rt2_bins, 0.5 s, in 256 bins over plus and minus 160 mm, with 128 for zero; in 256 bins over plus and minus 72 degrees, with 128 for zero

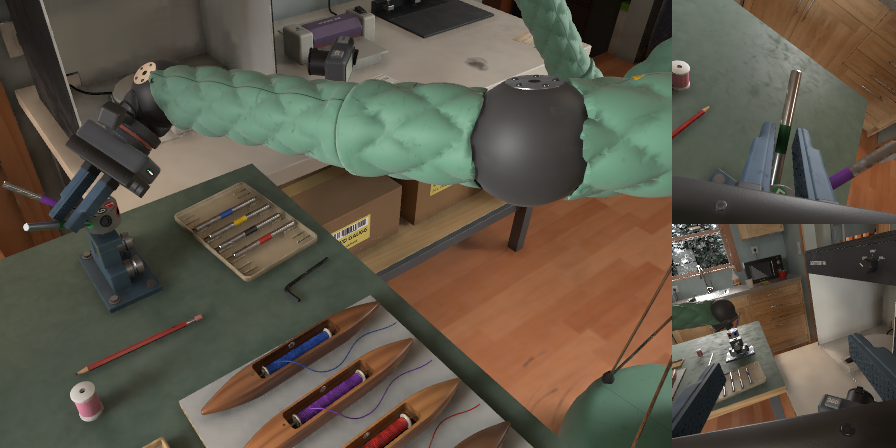R 642 -461 323, 93 36 -7, 36 -93 2, 110. L 1142 66 153, 57 64 -51, 81 -55 22, 17. Camera 807 681 643, -2 -77 -64, -100 2 0

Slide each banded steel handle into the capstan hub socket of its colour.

0 128 128 128 128 128 128 0 80 85 133 123 138 124 216
